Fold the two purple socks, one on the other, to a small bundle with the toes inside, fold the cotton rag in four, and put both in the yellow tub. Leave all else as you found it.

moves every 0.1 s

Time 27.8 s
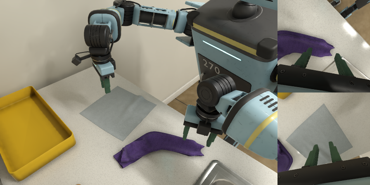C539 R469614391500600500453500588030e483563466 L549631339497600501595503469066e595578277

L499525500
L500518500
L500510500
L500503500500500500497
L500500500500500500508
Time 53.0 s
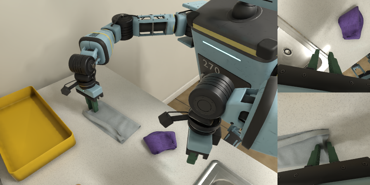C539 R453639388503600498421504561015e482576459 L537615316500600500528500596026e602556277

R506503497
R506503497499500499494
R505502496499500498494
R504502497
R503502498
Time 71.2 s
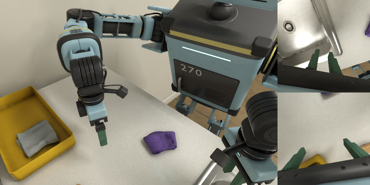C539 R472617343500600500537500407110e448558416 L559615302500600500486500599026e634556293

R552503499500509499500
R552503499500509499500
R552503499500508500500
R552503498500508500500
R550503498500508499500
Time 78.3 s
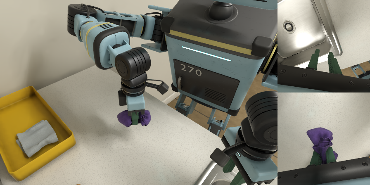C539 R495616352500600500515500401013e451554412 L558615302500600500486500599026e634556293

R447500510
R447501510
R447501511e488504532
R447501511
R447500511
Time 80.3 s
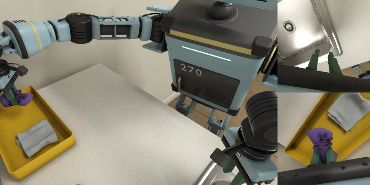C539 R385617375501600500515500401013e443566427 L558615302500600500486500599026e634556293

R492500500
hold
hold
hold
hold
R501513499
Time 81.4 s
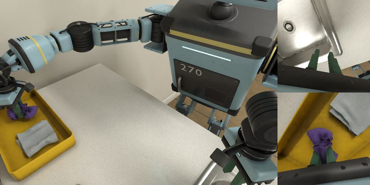C539 R385635375500600500515500401013e443574426 L559615302500600500486500599026e634556293

R500512500
hold
hold
R501500500
R500500500500500500540
R500500500500500500540
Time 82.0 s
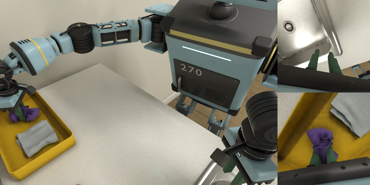C539 R385637375500600500515500401022e443575426 L559615302500600500486500599026e634556293

R500500500500500500540
R500500500500500500536
hold
hold
R500497500
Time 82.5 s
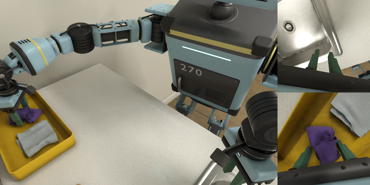C539 R385637375500600500515500401072e443575426 L559615302500600500486500599026e634556293

R500483500
R500466500500500500507
R500454500
R502450501500500500525
R509450503
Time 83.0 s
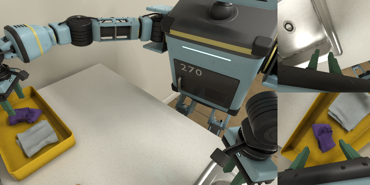C539 R386618375500600500515500401093e443567426 L559615302500600500486500599026e634556293

R516454505e498473520
R523469508
R525484509
R516494507
hold
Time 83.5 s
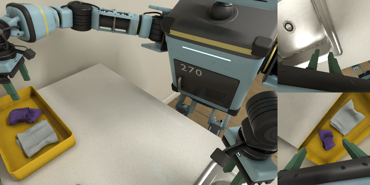C539 R396603378499600500515500401104e442558440 L559615302500600500486500599026e634556293

hold
R500501499
hold
hold
hold
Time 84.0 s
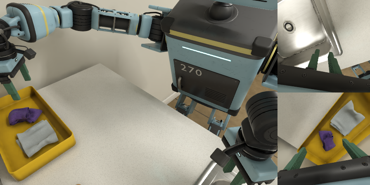C539 R396603378500600500515500401104e442558440 L559615302500600500486500599026e634556293

hold
hold
hold
hold
hold
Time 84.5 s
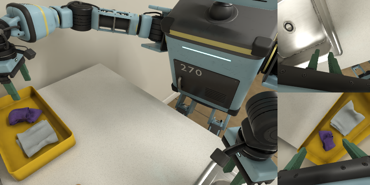C539 R396604378500600500515500401104e442558440 L559615302500600500486500599026e634556293

done
